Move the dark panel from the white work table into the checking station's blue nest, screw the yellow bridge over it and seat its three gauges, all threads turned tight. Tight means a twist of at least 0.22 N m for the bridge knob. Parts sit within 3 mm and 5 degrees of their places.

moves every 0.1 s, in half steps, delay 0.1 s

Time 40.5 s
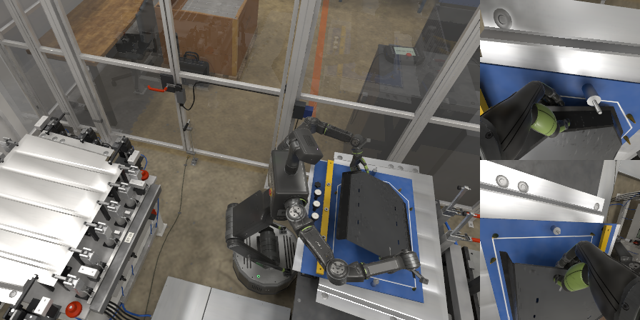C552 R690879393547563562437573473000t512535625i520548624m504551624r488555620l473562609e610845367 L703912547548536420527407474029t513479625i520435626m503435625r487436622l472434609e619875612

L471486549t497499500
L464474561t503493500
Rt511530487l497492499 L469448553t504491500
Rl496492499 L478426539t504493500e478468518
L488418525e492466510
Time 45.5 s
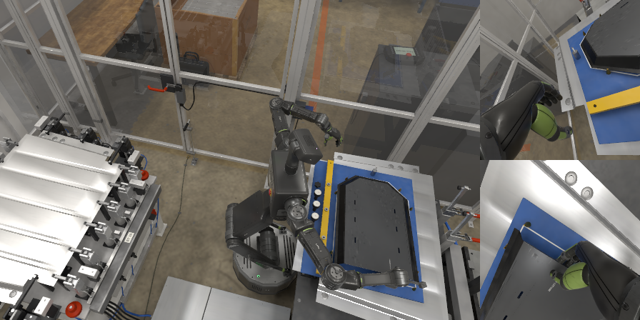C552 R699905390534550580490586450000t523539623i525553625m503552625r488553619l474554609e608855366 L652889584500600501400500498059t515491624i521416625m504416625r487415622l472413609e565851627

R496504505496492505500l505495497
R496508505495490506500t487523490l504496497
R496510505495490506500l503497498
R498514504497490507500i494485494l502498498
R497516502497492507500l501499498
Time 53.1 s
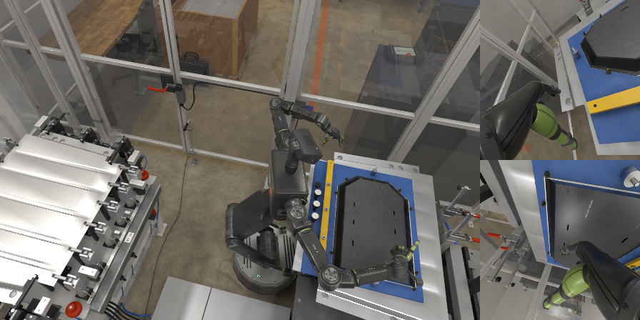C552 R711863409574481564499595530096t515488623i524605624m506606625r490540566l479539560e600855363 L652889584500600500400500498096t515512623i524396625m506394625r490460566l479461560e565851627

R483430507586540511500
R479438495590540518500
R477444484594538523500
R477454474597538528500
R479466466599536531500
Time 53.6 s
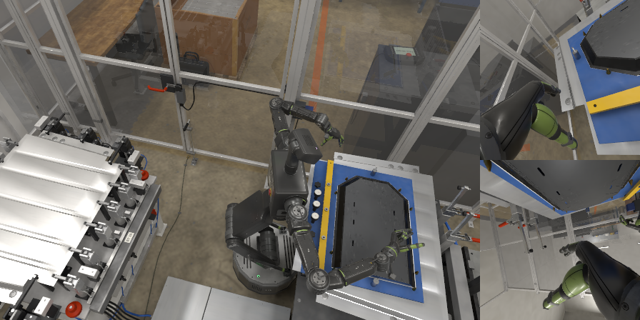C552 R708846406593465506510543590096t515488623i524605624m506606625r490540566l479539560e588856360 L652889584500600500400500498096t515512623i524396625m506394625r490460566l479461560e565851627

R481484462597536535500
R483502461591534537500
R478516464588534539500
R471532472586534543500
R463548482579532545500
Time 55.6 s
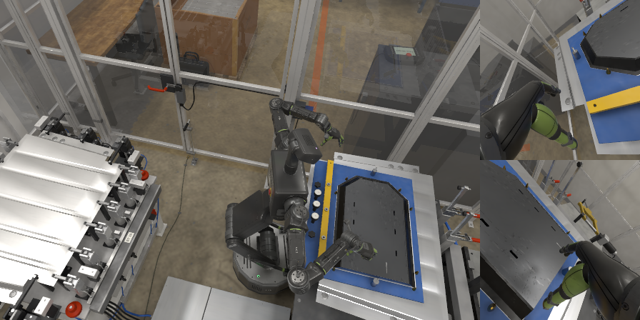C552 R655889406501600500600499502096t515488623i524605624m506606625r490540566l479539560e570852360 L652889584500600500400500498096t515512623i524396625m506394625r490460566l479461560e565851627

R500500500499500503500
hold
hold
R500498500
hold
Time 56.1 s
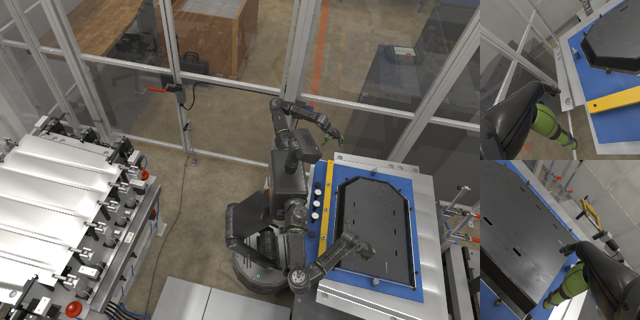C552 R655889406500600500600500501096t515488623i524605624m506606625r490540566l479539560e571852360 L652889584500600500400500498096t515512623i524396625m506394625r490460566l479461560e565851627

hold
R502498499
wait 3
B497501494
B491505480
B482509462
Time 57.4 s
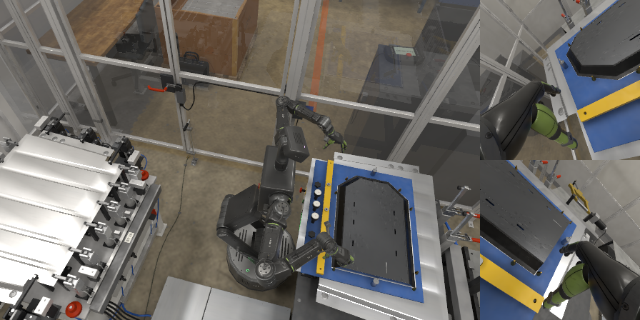C552 R620888397500600500598500480096t515488623i524605624m506606625r490540566l479539560e525852371 L654889572501600500402500519096t515512623i524396625m506394625r490460566l479461560e581852632

B492504482
hold
hold
hold
hold
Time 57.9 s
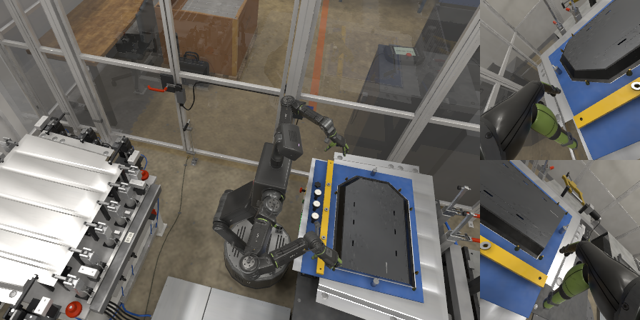C552 R613889396499600500597501476096t515488623i524605624m506606625r490540566l479539560e520852373 L656889569500600500403500524096t515512623i524396625m506394625r490460566l479461560e583852633

hold
hold
hold
hold
R502506499t500503501i500496501m500496500 L502506499t500497501i500503501m500503500
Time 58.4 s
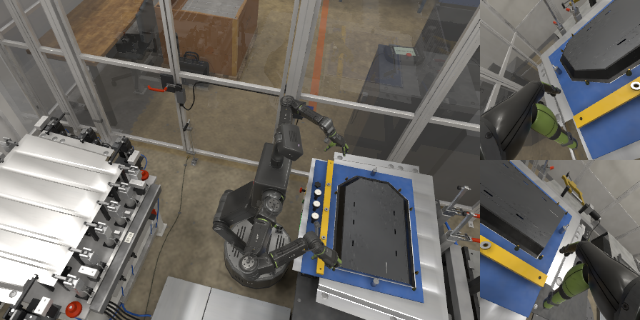C552 R612889396500600500597500476096t515488623i524605624m506606625r490540566l479539560e519852373 L656889569500600500403500524096t515512623i524396625m506394625r490460566l479461560e583851633

R500512500t500511501i500485501m500488500 L500512500t500489501i500512500m500512500
R500520500t500512501m500488500 L498518501i500511500
R500526500t500512500i500489500m500488500 L498524501t500487500i500509499m500512500
R501532502t500510500i500490500m500488500 L497532499t499489500i500510500m500512500
R501536502500498500500t500512500i500489500m500488500 L498538501t499487500i500512500m500512500
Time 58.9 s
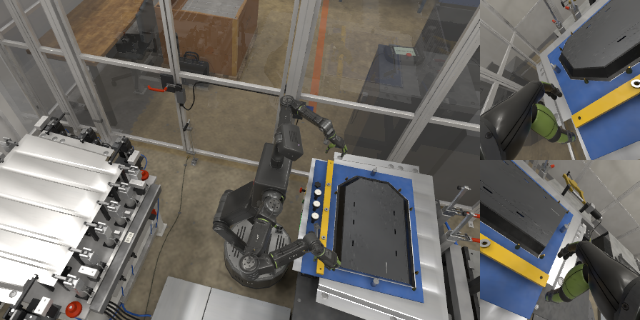C552 R613894396500600500597500476074t515502624i523589626m506592625r490540566l479539560e519852373 L656894569500600500403500524075t515498624i523409625m506408625r490460566l479461560e582851633

R501542502t500513500i500489500m500488500 L498540501t500486500i500512500m500512500
R501542502t500504500i500500499m500499500 L498542501500498500500t500496500i500500499m500501500
R501542502t501514498i500495499m500494499r500501498l500501498 L498542501t501486499i500505500m500506499r500500498l500500498
R502542499t500503500i500497500m500496500r499500500l500500499 L498542501t500497500i500503500m500504500r499500500l501500500
R502542499t500503500 L498540501
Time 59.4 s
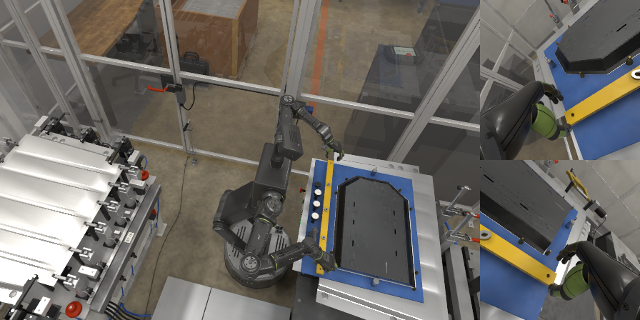C552 R613905397499600500597501477046t515518624i523579625m506580625r490540565l479539559e519852373 L655905570500600500403500523047t515482624i523421625m506420625r490460565l479461559e582850633

R501540502t500505500i500497500m500497500 L498538501t500493499i500505499m500505499r500499500l501500500
R501534502t500499500i501500500m500499500r500500501 L500534500t500502500i500501500m500501500r500500501l500500501
R501530502 L500530500t500502500
R503524501i500501500 L498524501
R500518500 L498518501i500499500
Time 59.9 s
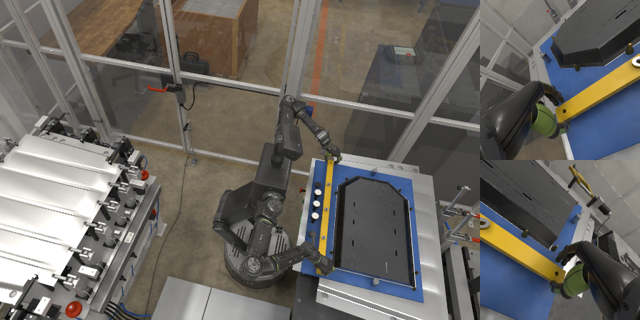C552 R614915397499600500597501477043t515518624i524576625m506576625r490540566l478539559e521852372 L655915570500600500403500523042t515481624i523424625m506424625r490460566l479461560e583851633

R500510500 L500510500
R500506500 L500506500l500500499
hold
hold
hold
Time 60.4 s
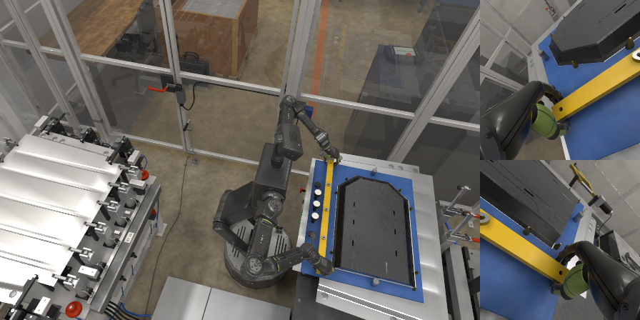C552 R614917397499600500597501476044t515517624i524576625m506576625r490540566l478539559e522853372 L655917570500600500403500523044t515483624i524424625m506424625r490460566l478461559e583851633

Rt500505500i500495500m500496500 Lt500495500i500505500m500505500
hold
Rm500496500 Lm500505500
Rt500499500i500496500m500496500 Lt500496500i500499500m500499500
Ri500496500m500496500 Lm500499500
Ri500496500m500496500 Lt500496500
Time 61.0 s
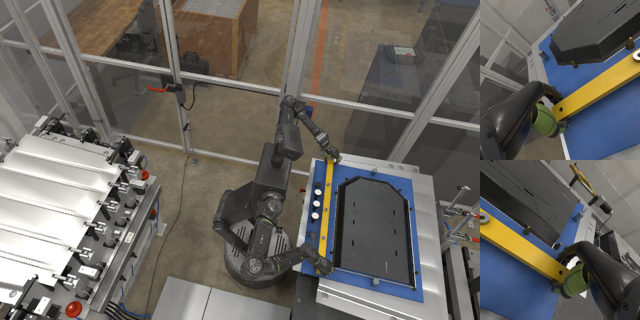C552 R614917397499600500597501476035t515519624i524569625m506570625r490540566l478539559e522853372 L655917570500600500403500523035t515476624i524426625m506426626r490460566l478461559e583851633

Ri500498500m500496500 Lt500496500
Ri500501500m500498500 Lt500496500
Rt501513498i499494499m500495498r500500499 Lt501490497i500506499m500507498r500500498
Rt502526494i499488497m500490496r500500497l501500498 Lt502478493i499512498m500513496r500500497l501500497
Rt503534489i498483495m500485494 Lt503468488i498517496m500518494
Rm499485494r500500497l501501497 Lt503469488r500500497
R500492500t503534488i498482494m499483493r500500497 L502492499t503468488i498516496m499517494r500500497l501499497
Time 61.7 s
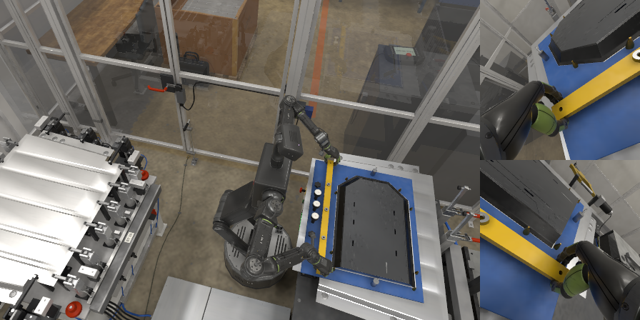C552 R614917397499600500597501476030t515522624i524567625m506567625r490540563l479539557e522853372 L655918570500600500403500523030t515473624i523428625m507428625r490460563l479461557e583851633

R500478500l501501498 L502478499
R503454498r500500497l500500498 L503454498r500500497
R504428499l500500498 L504426499r500499497l500500498
R521418495r500501497l500500498 L521418495
R554428487 L553428488t504468487r500499497l500500498
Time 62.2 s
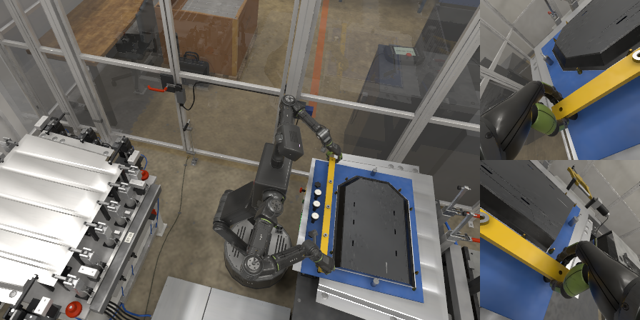C552 R615905396500600500597500476030t515522624i524567625m506567625r490540560l479540554e522852372 L657905569500600500403500523030t515473624i523428625m506428625r490460559l479460553e583850633

R581450480r500501497l500501498 L581450480
R596468477 L597468475
R599476475 L598478474i499516496r500499499l500499499
R596482477r500501499l500501499e596524495 L594482474
R592484478e588516500 L592484475e584522459
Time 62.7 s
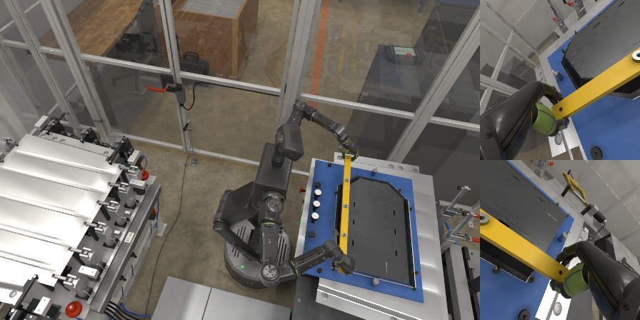C552 R640897390499600501597501476030t515522624i524567625m506567625r490541557l478541552e546861369 L681897563499600500403499523030t515473624i524428625m506428625r490459557l478459551e607860626

R592486478 L592486475r499499499l500499499
R593490477r500502499 L592488475
R596494477 L594494474
R595500479 L591500474
R588504480 L588504476
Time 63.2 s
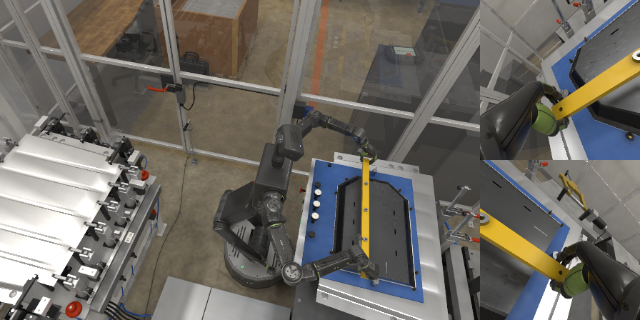C552 R666897383499600501597502476030t515522624i524567625m506567625r490543556l478542551e570865373 L707897557499600500403499523030t515473624i524428625m506428625r490458556l478458551e627865611

R575506485498498497500 L573506479
R555506489 L555506484
R533504495 L531504488
hold
L499492498
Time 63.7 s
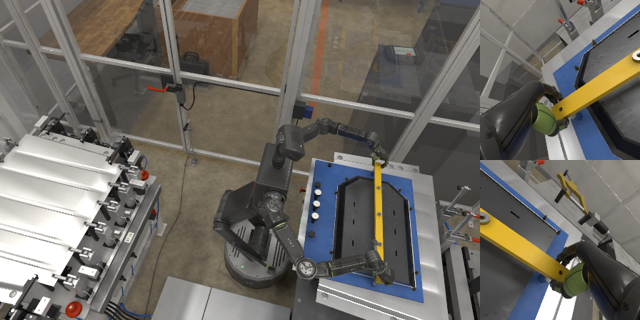C552 R680899380499600500597501477030t515522624i524567625m506567625r490543556l478542551e582866377 L721900554499600500403499523030t515473624i524428625m506428625r490458556l478458551e635866602

hold
hold
R498502504 L496500498
R498506504 L496504498
R496506505 L496504498
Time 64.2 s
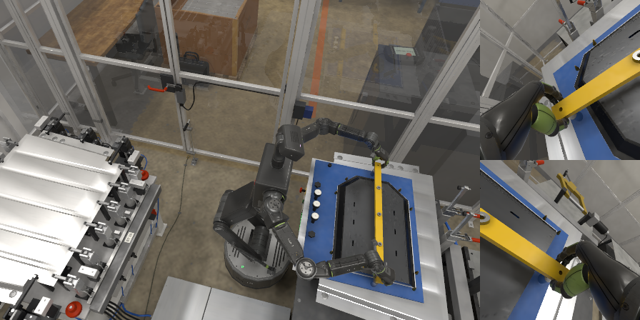C552 R679901380499600500597501477030t515522624i524567625m506567625r490543556l478542551e581867377 L721901554499600500403499523030t515473624i524428625m506428625r490458556l478458551e635867602

R495502503e500496500 L496502498e502496499
R495504503 L494504499
R498506504 L494506499
hold
hold
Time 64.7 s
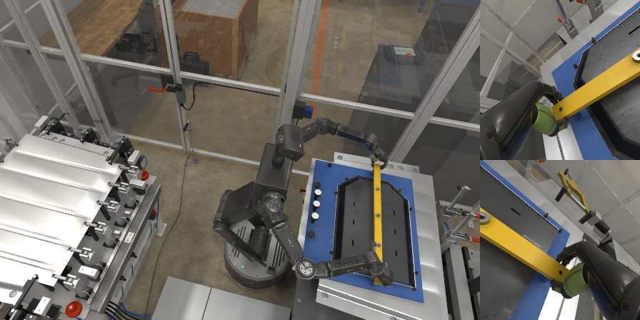C552 R679904380499600500597501477030t515522624i524567625m506567625r490543556l478542551e581867377 L721903554499600500403499523030t515473624i524428625m506428625r490458556l478458551e635867603

hold
hold
R496504505 L496504498
R496516505 L496514498
R498520504 L496518498
R498516504 L496514498
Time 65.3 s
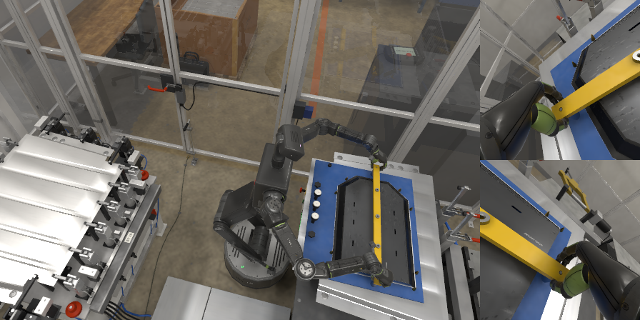C552 R679907380499600500597501477030t515522624i524567625m506567625r490543556l478542551e580868377 L721907554500600500403500523030t515473624i524428625m506428625r490458556l478458551e635868603

R498508504 L496510498
R495506503t503526493i498486496m500488496 L496506498t503475491i499512497m500513496r500499500
R495500503t501509498i499495499m500496499 Lt501491498i500504499m500504499
R495498503t500499500i500501500m500501500 L494496499t500501500i500499500m500499500r500501500
R498498504t500497500i500503500m500503500 Lt500503500i500497500m500497500r500501500
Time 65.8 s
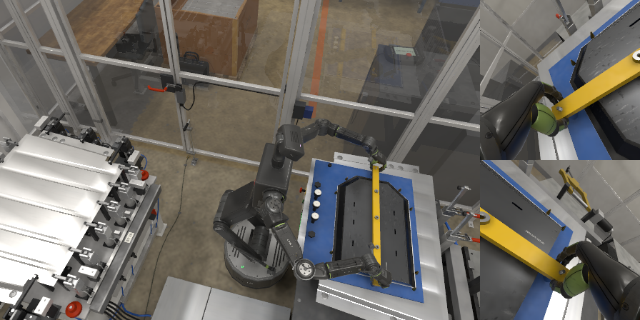C552 R679909380500600500597500477032t515521624i524568626m506568625r490543556l478542551e580869377 L721909554500600500403500523032t515474624i524427625m506427626r490457556l478458551e634869603

Rt500495500i500505500m500505500 Lt500505500i500495500m500495500
Rt500490500i500513500m500512500r500498504l501498502 Lt501514500i500489500m500489500r500501504l500502504
Rt500492500i500510500m500510500l501497503 Lt500512500i500492500m500493500l500501503
R497498499t500496500r500498507l500499504 L498498501t500508500i500498500m500498500r500501507l501502506
R497494499i500502500m500503500r500500504l500499503 L497494499i500501500m500501500l501501503
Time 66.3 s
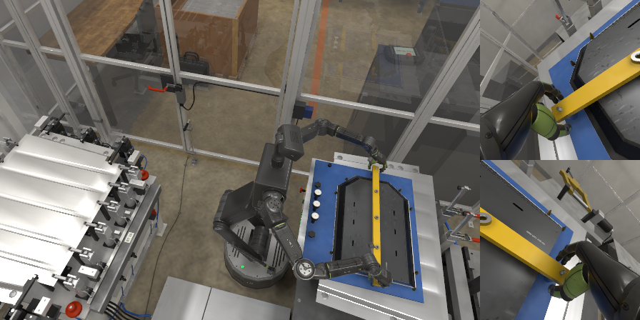C552 R679909380500600500597500477054t515512624i524580626m506580625r490541560l479539554e580869377 L721909554500600500403500523055t515487624i524417625m506417626r490459560l478460554e634869603

R492476503r500500503 L492476498i500502500r500500504
R485454510500498500500r500500502l500500502 L483454497500502500500r500500502l500500502
R468436527500484500500l500500502 L460436491500516500500r500500502
R447430546500468500500r500500502 L430432483500534500500r500500502
R428440564501448502500l501500502 L405440475500552500500l500500502
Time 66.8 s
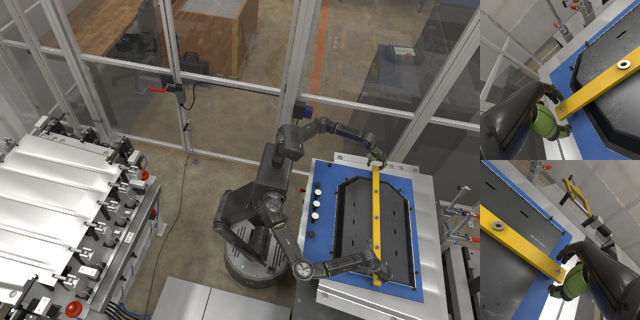C552 R673897386500600499599500489054t515512624i524581626m506581625r490541564l478539557e576866375 L713897551500600500406500535054t515487624i524419625m506418626r490460565l478461558e632866607

R414454576503430501500r500500502 L387454471498568501500
R407468584503422501500r500499501l500500502e446486481 L378468467499576503500l501500501
R406478586503422501500l500500501 L377478466499578503500e467490530
R406484586501422502500 L377486466499578503500e473490524
R405490587501422502500 L376490464499578503500
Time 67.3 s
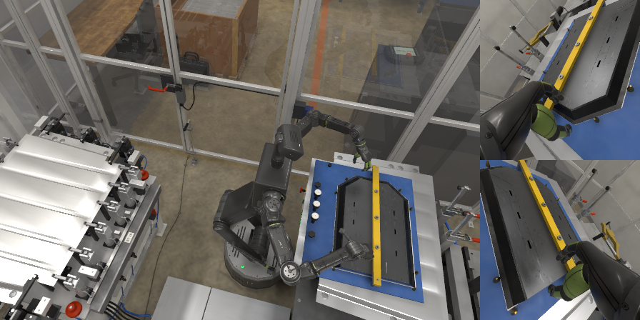C552 R649889408501600499584500554054t515512624i524581626m506581625r490540566l479539559e562862370 L681889542501600501449500586054t515487624i524419625m506418626r490460566l479461559e622863616

R405496587504422502500 L374496465499578503500
R405496587504422502500 L374496465498578501500
R403500589502422503500 L374502465498578504500
R404508586502424503500 L377508466499576503500
R408518585503424501500 L380518466499576503500
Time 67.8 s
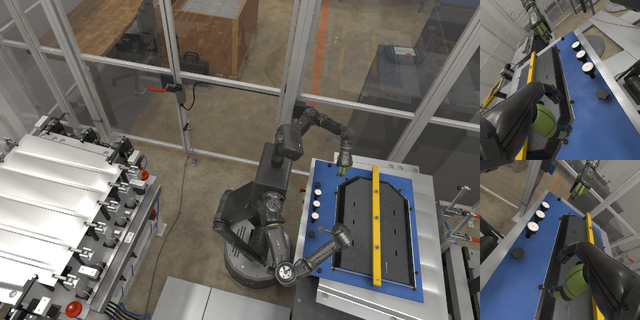C552 R624889431500600499529501596054t515512624i524581626m506581625r490540566l479539559e561864370 L648889533501600500518499598054t515487624i524419625m506418626r490460566l479461559e620864617

R412526580503424501500 L382526467499576503500e526516477
R434536560501438502500 L413538475499562503500e524518479
R459542536501456502500 L448540487498544501500
R481528518502476503500 L474528494499524503500
R493508507
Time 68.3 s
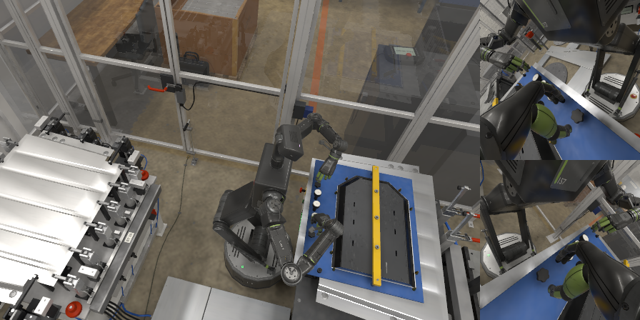C552 R609898445500600500480500598054t515512624i524581626m506581625r490540566l479539559e567870372 L629898528500600500562500579054t515487624i524419625m506418626r490460566l479461559e625868613

hold
hold
hold
hold
L499498498
hold
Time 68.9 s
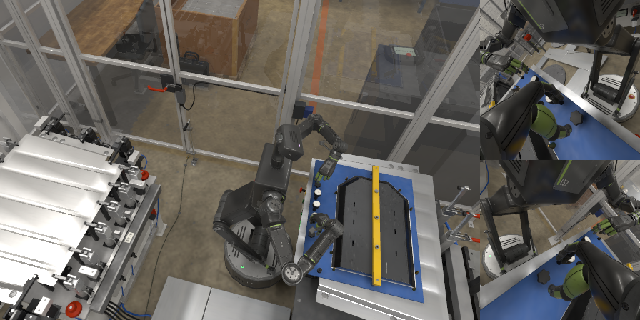C552 R609898445499600500480500598054t515512624i524581626m506581625r490540566l479539559e567870372 L629898527500600500562500579054t515487624i524419625m506418626r490460566l479461559e625869612

hold
hold
R497516502499496498500t500504500i499498500m500498500 L498516501499504498500t501496500i500502500m500502499
R495538503499494498500t501512499i499494499m500494499r500500498l500500498 L498536501499510498500t501488499i499506500m500506499r500500498l500500499
R493560505500490500500t500506500i499497500m500497500r499500500l501500500e493516500 L499558503500514500500t501495500i500503500m500503500r500500499l500501500
R493570505502490499500t500499500i501500500l500500501 L501570502500514500500t500502500i500501500m500501500r500500501
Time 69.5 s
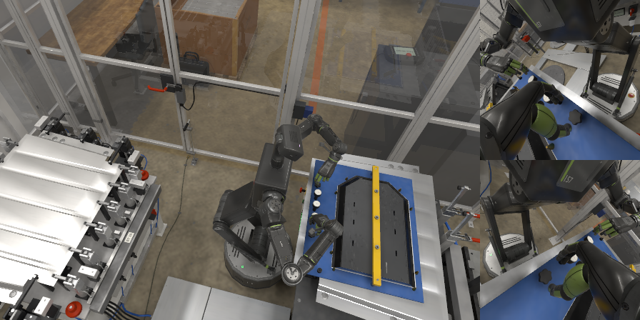C552 R609904445500600500477500597044t515519624i523577625m506578625r490540565l479539558e566872373 L629903527500600500566500576044t515481624i523422625m506422625r490460565l479461559e625871612

R494564502501492497500i500502500m500502500 L501566502499510498500i500498500r500500501l500500501
R494548502m500501500r500500501 L499550503
R497528502 L498528504i500499500
R498512501t500505500i500495500m500495500 L498512501t500495500i500505500m500505500
hold
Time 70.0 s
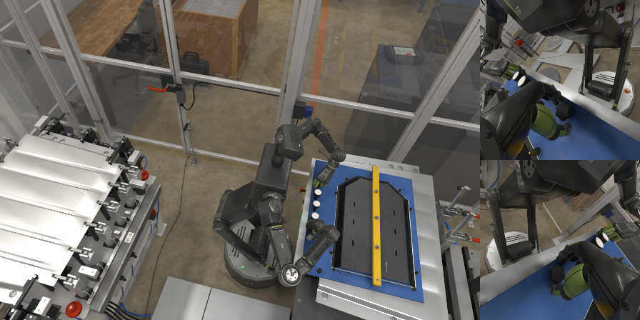C552 R608917446501600500472500596048t515515624i523579625m506579625r490540566l478539560e565876373 L630917528500600500570500572049t515485624i523421625m506422625r490460566l479461560e624876612

Rt500505500m500495500 Lt500495500
Rt500504500i500496500m500495500 Lt500496500i500505500m500504500
Rt500504500i500496500m500495500 Lt500496500i500505500m500504500
Rt500504500i500496500m500495500 Lt500496500i500505500m500504500
Rt500499500i500496500m500495500 Lt500496500i500505500m500504500
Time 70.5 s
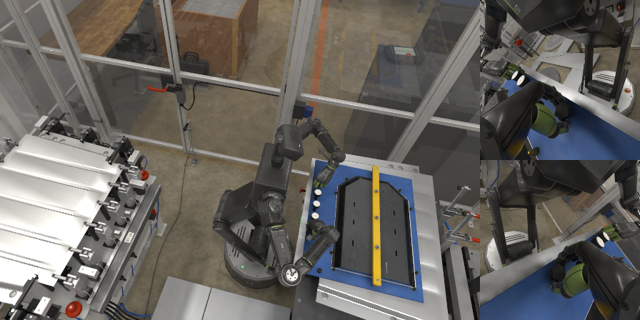C552 R608918446501600500473500596034t515521625i524571625m506570625r490540566l478539560e565876373 L630917528500600500570500572034t515478624i523429625m506429625r490460566l479461560e624876612

Ri500496500m500495500 Lt500499500i500499500m501500500
Ri500496500m500501500 Lt501488497i499506498m500505498r500500499l500500499
Ri500496500m500501500 Lt502476493i499512497m500511496r500500497l501500497
Ri500495500m500502500 Lt503467488i498518495m499516494
Rt501514498i499495499m500493498r500500499l501500499 Lr500500497
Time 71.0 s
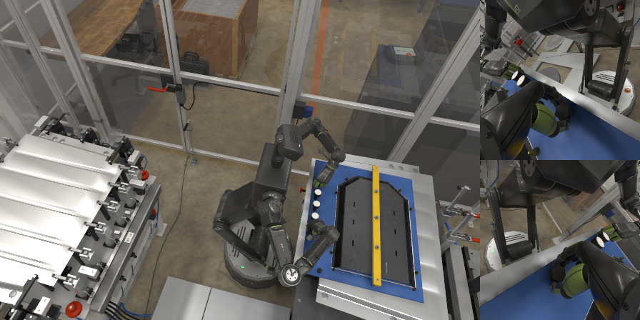C552 R608917446501600500473500596034t515519625i524566625m506568625r490540566l478539560e565876373 L630917528501600500570500572029t515475624i524431625m507430625r490460564l479461558e624876612

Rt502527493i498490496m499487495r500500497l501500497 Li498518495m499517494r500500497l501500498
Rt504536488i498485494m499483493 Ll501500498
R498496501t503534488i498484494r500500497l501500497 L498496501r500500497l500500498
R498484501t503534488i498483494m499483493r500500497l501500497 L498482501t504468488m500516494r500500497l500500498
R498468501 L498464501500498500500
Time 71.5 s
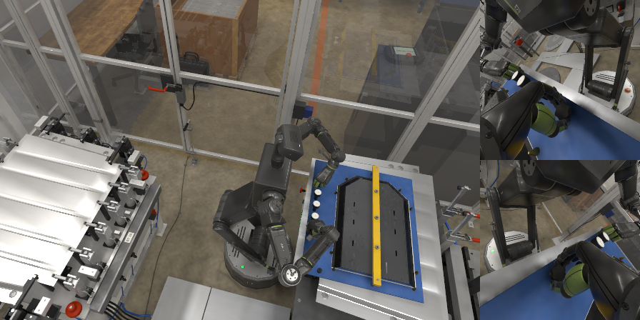C552 R608917446501600500473500596029t515523624i523566625m506566625r490540563l479539557e565876373 L630917528500600500570500572027t515474624i525431625m506433624r490460560l479461555e624875612

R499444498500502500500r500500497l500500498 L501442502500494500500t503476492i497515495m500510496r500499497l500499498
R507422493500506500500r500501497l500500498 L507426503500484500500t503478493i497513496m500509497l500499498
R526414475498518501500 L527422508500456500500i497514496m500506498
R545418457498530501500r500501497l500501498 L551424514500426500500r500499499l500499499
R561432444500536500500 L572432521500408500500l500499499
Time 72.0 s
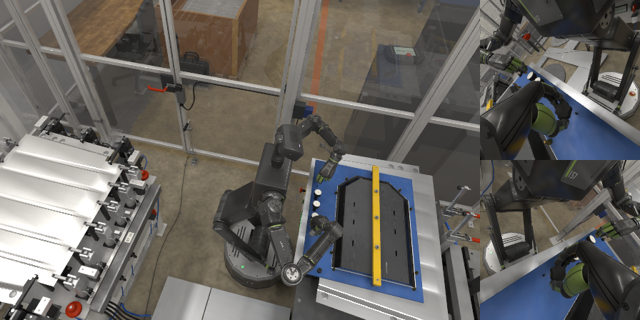C552 R612899442501600500482501598029t515522624i523566625m505566625r490540559l479539553e566869372 L634900529501600500551500586026t515474624i525431625m506434624r490459557l479460552e621868616

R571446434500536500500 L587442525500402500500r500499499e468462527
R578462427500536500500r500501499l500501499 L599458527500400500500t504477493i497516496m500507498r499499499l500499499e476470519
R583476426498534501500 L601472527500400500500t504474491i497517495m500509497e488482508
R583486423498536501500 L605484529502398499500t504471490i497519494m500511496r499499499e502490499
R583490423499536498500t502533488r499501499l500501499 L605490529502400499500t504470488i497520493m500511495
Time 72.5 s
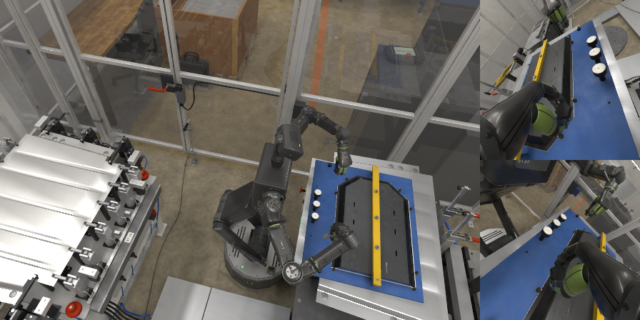C552 R633888423500600500515500599029t515522624i523566625m505566625r490541557l478541551e570865373 L659888536499600500462500593026t515473624i524431626m506434624r490458556l478458551e616861620

R582496424499534498500 L604494528501402497500r500499500
R580500423497534499500e534488511 L605496529501400497500
R582502422497536499500 L607498528502398499500
R583502423497536499500 L606502527502400499500
R584504425497536499500 L606504527503400498500e567498432
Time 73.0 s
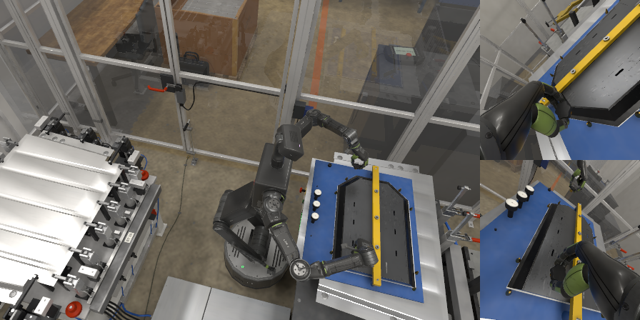C552 R655887402499600501547500588029t515522624i523566625m505566625r490542556l478542551e580863376 L688887544499600499403499525025t515473624i524431625m506435624r490457556l478458551e628863611

R583508426496536498500 L604508528503400498500
R578510429498534497500 L601508527503404498500
R568512436499530498500 L595512525504408499500
R551510450497522499500 L574512519504426499500
R535508466496516498500 L551510514503446498500
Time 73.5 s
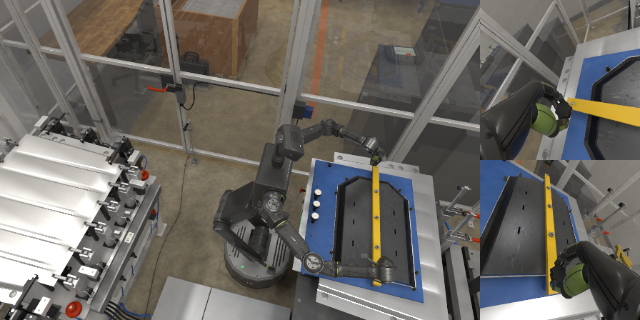C552 R676890383499600502571499570029t515522624i523566625m505566625r490542556l478542551e594859385 L716889551499600499419499441025t515473624i524431625m506435624r490457556l478458551e645861588

R516504484496508498500 L523506509503472498500
R503498498
Lt504473490i497519494m500508497
Lt503479494i497516496m500505499
L498500501
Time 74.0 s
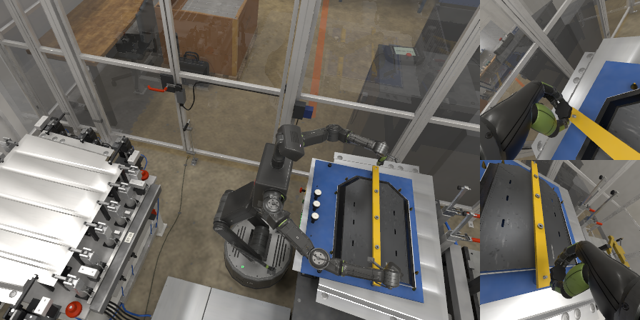C552 R680891380500600500575500566029t515522624i523566625m505566625r490542556l478542551e596859386 L721890553500600500431500427025t515473624i524431625m506435624r490457556l478458551e647861583

Lm500506498
hold
R495498503 L498498501
R495498503 L498498501
hold
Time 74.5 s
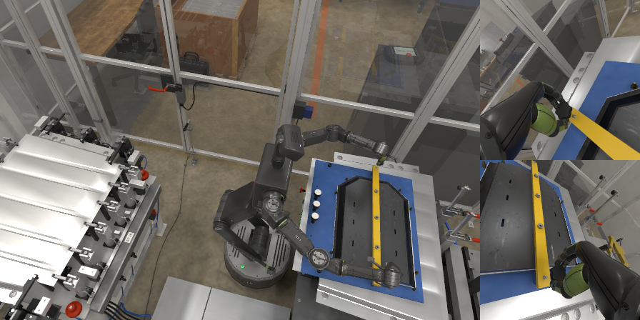C552 R680891380500600500575500567029t515522624i523566625m505566625r490542556l478542551e596859386 L721891553500600500431500427026t515474624i524431626m506434624r490457556l478458551e647861583

Rt501533488r500501500
hold
R495504503 L497506502
R492516503 L495520503
R491524501 L492528503
